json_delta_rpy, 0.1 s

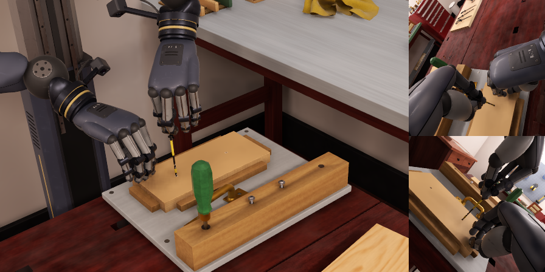R 432 -92 37, 36 13 -92, 87 32 38, 1, tips 15 40 124, 21 56 125, 4 56 125, -12 57 121, -28 58 110. L 453 -47 110, 0 1 -100, -70 71 1, 0, tips 14 -45 122, 21 -45 124, 7 -48 124, -13 -47 122, -27 -49 109. Base. Camera 1218 -511 617, -71 49 -51, 60 80 -6

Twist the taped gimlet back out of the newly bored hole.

{"right": {"grip": 0.14, "thumb": {"thumb_x": 0.4, "thumb_y": 1.4, "thumb_z": 0.1}}, "left": {"position": {"x": 0.4, "y": -2.5, "z": 0.2}, "rotation": {"roll": -0.1, "pitch": 0.0, "yaw": 11.6}}}
